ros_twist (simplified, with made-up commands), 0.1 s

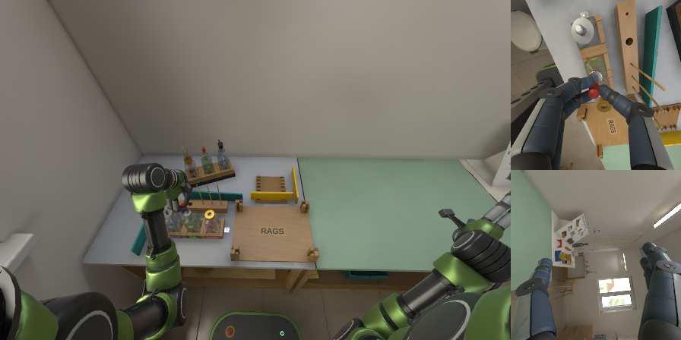R 392 -624 344, 61 -79 4, -2 3 100, 126, tips 0 -75 146, 12 74 147, -12 74 147. L 474 267 200, -3 2 -100, 94 -34 -3, 5, tips 0 11 145, 12 -10 146, -12 -10 146. Base. Camera 111 2 805, 66 2 -75, 3 -100 0

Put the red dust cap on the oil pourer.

right_twist: {linear: {x: 0.000, y: 0.000, z: 0.000}, angular: {x: 0.00, y: 0.00, z: 0.00}}
right_gripper: {position: 0.126}
right_thumb: {thumb_x: 0.000, thumb_y: 0.000, thumb_z: 0.000}
right_index: {index_x: 0.000, index_y: 0.000, index_z: 0.000}
right_middle: {middle_x: 0.000, middle_y: 0.000, middle_z: 0.000}
left_twist: {linear: {x: 0.000, y: -0.001, z: -0.047}, angular: {x: 0.00, y: 0.00, z: 0.00}}
left_gripper: {position: 0.000}
left_thumb: {thumb_x: 0.000, thumb_y: 0.000, thumb_z: 0.000}
left_index: {index_x: 0.000, index_y: 0.000, index_z: 0.000}
left_middle: {middle_x: 0.000, middle_y: 0.000, middle_z: 0.000}
cmd_vel: {linear: {x: 0.000, y: 0.000}, angular: {z: 0.00}}
